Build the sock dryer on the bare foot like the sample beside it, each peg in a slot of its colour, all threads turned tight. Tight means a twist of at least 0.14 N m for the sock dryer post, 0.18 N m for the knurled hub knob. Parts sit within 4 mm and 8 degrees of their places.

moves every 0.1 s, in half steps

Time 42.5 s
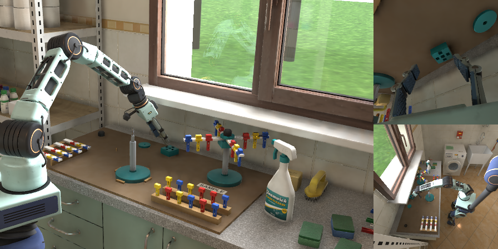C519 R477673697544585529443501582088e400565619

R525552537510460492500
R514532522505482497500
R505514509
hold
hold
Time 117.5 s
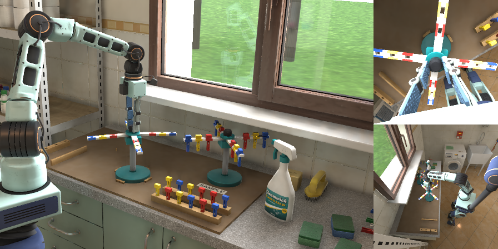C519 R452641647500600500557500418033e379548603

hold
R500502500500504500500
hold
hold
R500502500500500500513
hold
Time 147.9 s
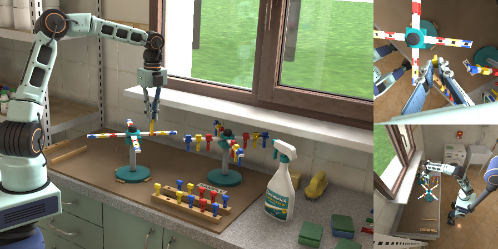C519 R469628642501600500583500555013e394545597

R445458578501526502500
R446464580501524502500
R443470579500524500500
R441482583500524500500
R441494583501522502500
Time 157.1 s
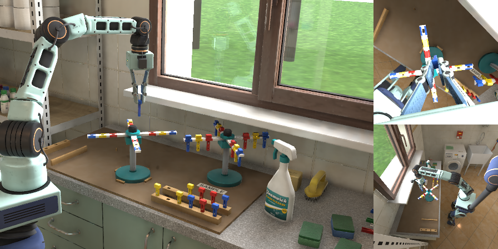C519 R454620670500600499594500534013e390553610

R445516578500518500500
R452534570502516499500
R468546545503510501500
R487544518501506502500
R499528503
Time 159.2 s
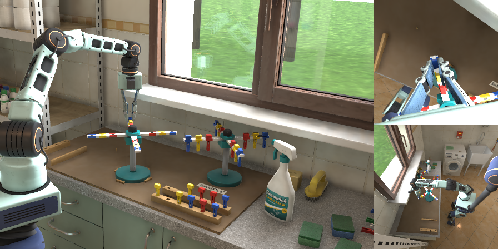C519 R444645685500600501598500521013e386563620

R502502499498500501517
hold
hold
hold
R500494500
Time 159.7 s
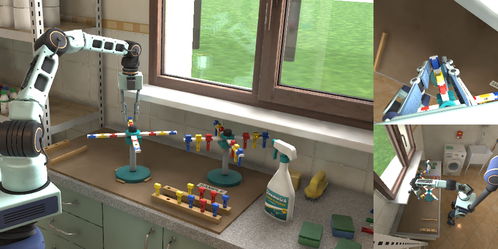C519 R444645685500600500598500521030e386563620

R502474499500498500500
R506454494500496500506e501492493
R523448471500492500500
R543458449500488500500
R560474430500486500500
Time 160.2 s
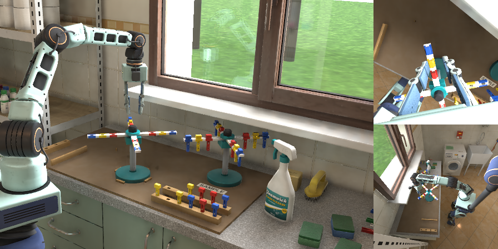C519 R451634678500600500596500528036e388559616

R564492421500484500500
R565502418500482500500
R566508420500482500500
R567514422499480498500
R567518422499480498500
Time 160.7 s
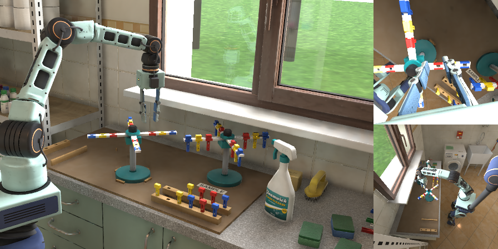C519 R469636655500600501589500545036e395552607

R566520420500480500500e532496484
R564520421500480500500
R564522421499478498500
R566524420499478498500
R563528424500478500500
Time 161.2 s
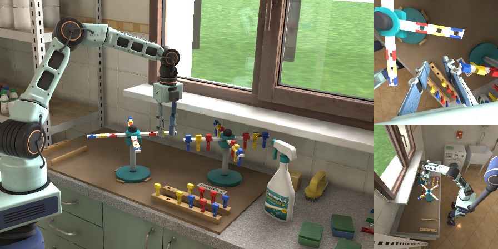C519 R486642634500600500579500562036e405552602

R565530423499480498500
R564530426499480498500
R563532424499480498500
R561534425500480500500
R561536425500480500500
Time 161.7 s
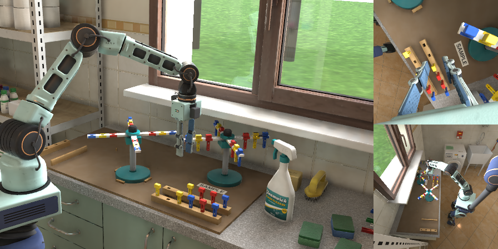C519 R503651613499600500565500576036e419555598

R562540427501482497500
R561544428501484497500e554528486
R556548432500486500500
R549552443500488500500
R529550466499492498500
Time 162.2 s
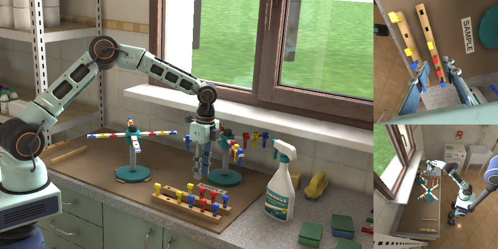C519 R518665595499600500554500584036e435563593

R511540487499496498500
R502524499
hold
hold
hold
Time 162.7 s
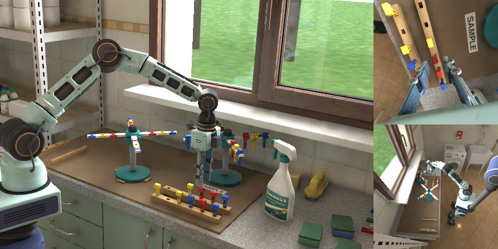C519 R519669594500600500553500585036e437566593

hold
hold
R499516498
R497534499
R497538499500502500500
R500530500
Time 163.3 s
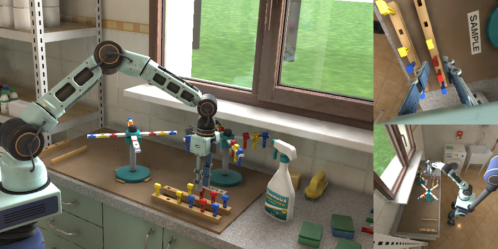C519 R519674594500600500554500584036e439567594

R500516500
hold
hold
R500500500500500500464
R500500500
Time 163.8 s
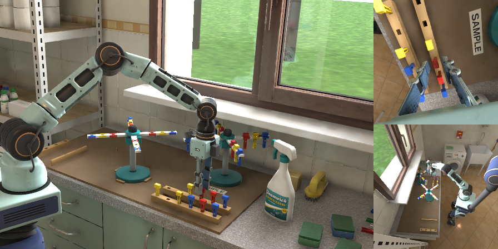C519 R519676594500600500554500584029e439568594

hold
hold
hold
hold
R500496500
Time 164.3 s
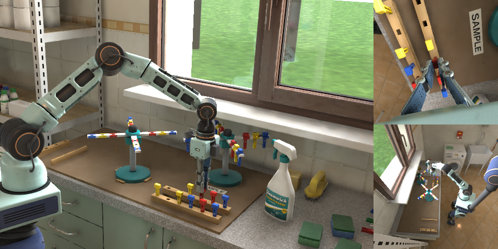C519 R519676594500600500554500584013e439568594

R500474500
R498446501500498500500
R490420506500492500500
R477408513500488500500
R462408521500484500500
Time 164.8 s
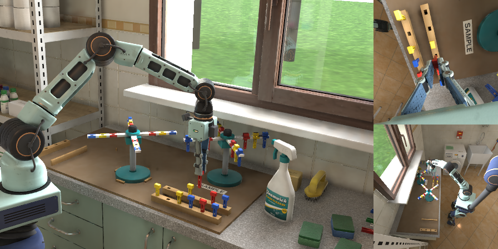C519 R515658596501600500548500588013e433560592

R446418530500482500500
R434428537498480501500e435454497
R427438541499478503500e434458496
R422444545499478503500
R418450546499478503500
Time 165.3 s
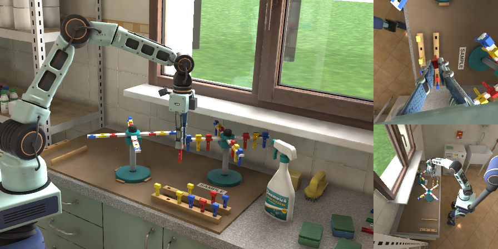C519 R496640607501600500530500595013e415547589

R418456546501476502500
R417460548501476502500
R415464549498476501500
R412466551498476501500
R412470551501476502500
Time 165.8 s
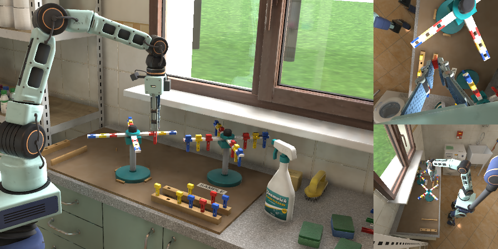C519 R473629620501600500507500600013e398538581

R410474552501476502500
R409478550499478503500
R410480552499478503500
R410486552501478502500
R408492553501480502500
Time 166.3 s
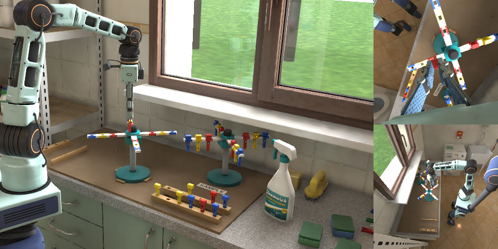C519 R448624635500600500486500599013e389534573

R413502548500482500500
R422512545500486500500
R450524530501490502500
R477530513
R495522503501498502500
